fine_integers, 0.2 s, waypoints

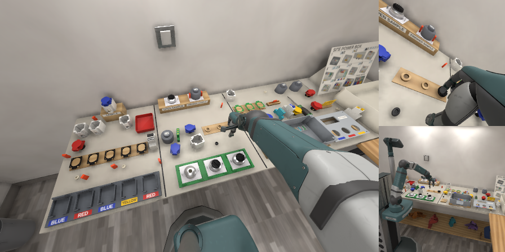R 234 530 115, 0 -1 -100, 34 94 -1, 34, tips 15 13 124, 15 80 126, 7 44 74. Base. Head 76 55. Camera -43 243 633, 14 56 -82, 97 -24 0
23395,53002,11487,-5416,-30917,105,3438,1482,1278,12446,1510,8038,12588,652,4393,7401,0,0,0,13280,9591

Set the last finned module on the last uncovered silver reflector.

27101,57168,11368,-5956,-30823,-29,3391,1480,1256,12453,1510,8088,12594,654,4323,7330,-8,0,-4,13274,9590
